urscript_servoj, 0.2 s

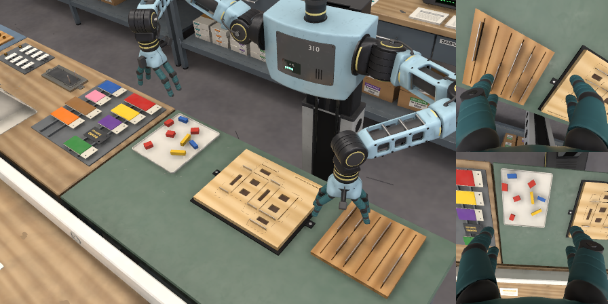R joints 3 114 10 114 -63 91 115, 379 -377 295, 0 0 -100, 0 100 0, 112, tips 19 -66 131, 19 66 131, -19 66 131, -19 -66 131. L joints 106 67 -110 110 -85 82 -26, 446 292 152, 1 -2 -100, 37 -93 2, 112, tips 18 66 131, 19 -66 131, -19 -66 131, -19 66 131. Torso joints 770. Base. Camera 1202 594 1124, -55 -48 -68, -58 81 -10
servoj([0.0543, 1.9904, 0.1676, 1.9817, -1.0958, 1.5957, 2.0120]) # right
rq_move(0) # right
set_thumb([0.019, -0.066, 0.131]) # right
set_index([0.019, 0.066, 0.131]) # right
set_middle([-0.019, 0.066, 0.131]) # right
set_ring([-0.019, -0.066, 0.131]) # right
servoj([1.8540, 1.1717, -1.9131, 1.9281, -1.4859, 1.4361, -0.4609]) # left
rq_move(0) # left
set_thumb([0.018, 0.066, 0.131]) # left
set_index([0.019, -0.066, 0.131]) # left
set_middle([-0.019, -0.066, 0.131]) # left
set_ring([-0.019, 0.066, 0.131]) # left
set_torso([0.770])
set_base([0.000, 0.000, 0.0000])

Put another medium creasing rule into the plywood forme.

servoj([0.0538, 1.9913, 0.1680, 1.9822, -1.0963, 1.5954, 2.0125]) # right
servoj([1.8568, 1.2772, -1.9108, 1.9223, -1.5106, 1.4724, -0.7660]) # left
set_middle([-0.019, -0.067, 0.131]) # left
